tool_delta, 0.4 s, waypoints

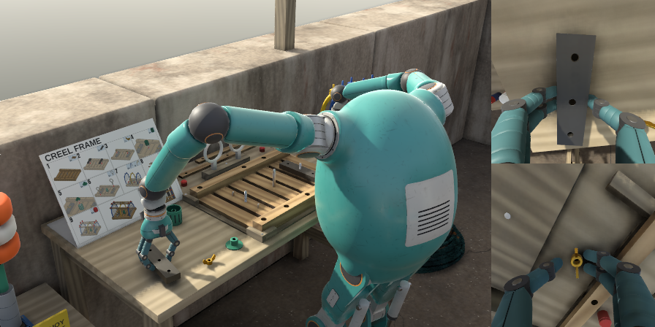R 372 944 2060, 1 100 0, -18 0 -98, 30, tips 0 -24 146, 12 23 146, -12 23 147. L -247 929 1266, 0 100 -2, 82 1 57, 37, tips 0 27 145, 12 -28 146, -12 -28 146. Base. Camera 955, 0 44 90, 100 0 0

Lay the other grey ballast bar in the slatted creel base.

R501500502500500500503t500498501i500500500m500500500 L552638449500501492485t500465483i500530489m500530489 B500500500
